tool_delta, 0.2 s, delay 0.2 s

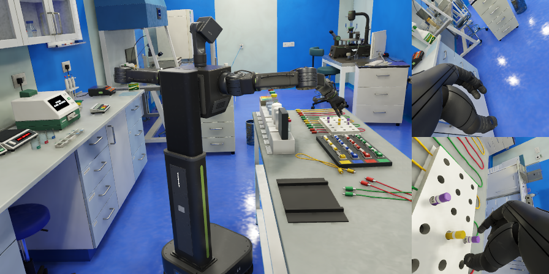R 698 529 1824, 34 91 -22, 55 0 84, 23, tips 12 15 104, 13 64 105, 5 37 62, -8 33 55, -18 33 50. L -285 480 2263, -1 100 0, 10 0 -99, 36, tips 13 -15 105, 20 -64 105, 6 -64 105, -8 -34 55, -18 -33 50. Base. Camera 614, -2 32 95, 100 6 0

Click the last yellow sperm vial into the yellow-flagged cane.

R510511508500499498501t500499500i500500500m500500500r500500500l500499499 L500501500500500500500t500500500m500499500r500500500l500500500 B500500500
